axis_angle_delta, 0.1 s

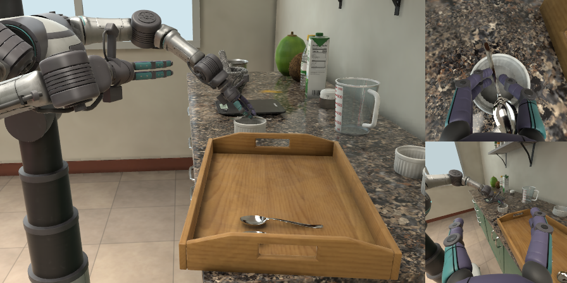R 280 -287 267, 44 89 -7, 90 -44 2, 83, tips 0 -50 96, 8 49 97, -8 49 97. L 531 127 60, 65 -22 -72, -33 -94 0, 8, tips 0 9 96, 8 -10 97, -8 -10 97. Camera 348 -990 387, 7 94 -34, 100 -7 -1

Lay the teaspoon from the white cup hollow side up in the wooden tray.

left gripper: 0.0; thumb: 0.0 -0.6 0.0; index: 0.0 0.6 0.0; middle: 0.0 0.6 0.0
